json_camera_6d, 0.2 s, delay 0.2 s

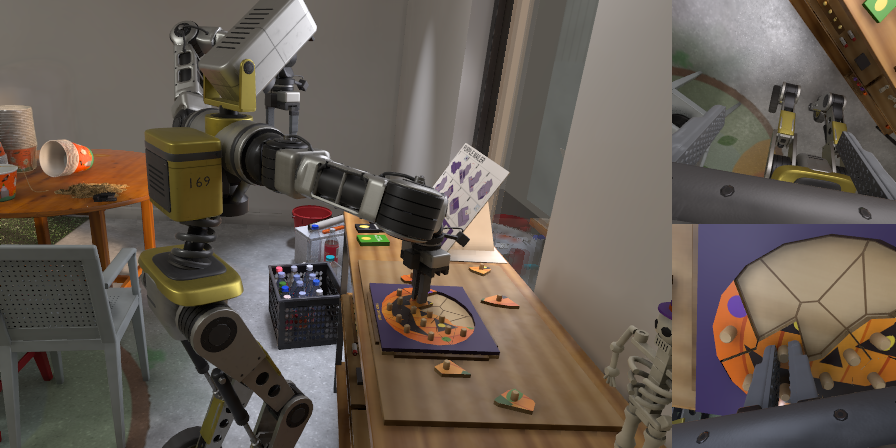R 185 159 1070, -5 94 34, 46 33 -82, 11. L -155 -254 1365, -6 94 34, 61 31 -73, 110. Base. Camera 549, 6 -94 -34
{"right": {"position": [0.185, 0.159, 1.070], "rotation": [0.885, -0.113, 0.452, 0.463, 0.326, -0.824], "gripper": 0.011}, "left": {"position": [-0.155, -0.254, 1.365], "rotation": [0.792, -0.166, 0.588, 0.608, 0.305, -0.733], "gripper": 0.110}, "base": [0.000, 0.000, 0.000]}

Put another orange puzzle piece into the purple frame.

{"right": {"position": [0.185, 0.159, 1.070], "rotation": [0.885, -0.113, 0.452, 0.463, 0.326, -0.824], "gripper": 0.026}, "left": {"position": [-0.155, -0.254, 1.365], "rotation": [0.792, -0.166, 0.588, 0.608, 0.305, -0.733], "gripper": 0.110}, "base": [0.000, 0.000, 0.000]}
